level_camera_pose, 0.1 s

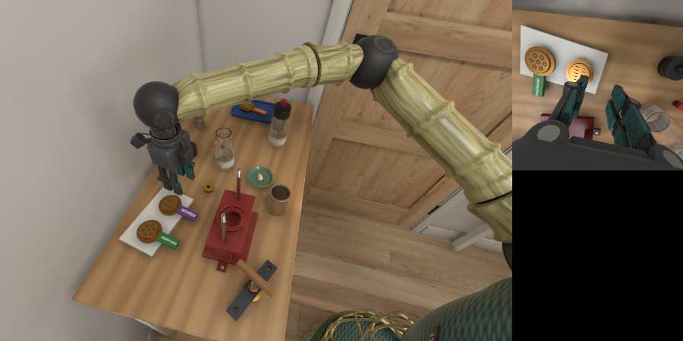R -161 536 388, -1 100 1, 41 0 91, 42. Camera 628, 5 78 62, 100 -7 0
R460634347499600501541500591042

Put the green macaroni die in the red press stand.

R458635332499600500541500591042
